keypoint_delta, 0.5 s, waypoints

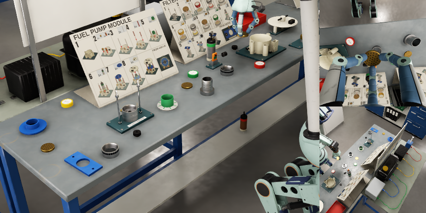R 301 707 1750, -1 100 0, -99 -1 -15, 32, tips 0 -24 145, 21 13 145, -21 11 145. Base. Camera 910, -3 51 86, 100 5 0

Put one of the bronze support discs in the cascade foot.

R500500500485500498515500502t500521490i472484482m527485482 B503516501
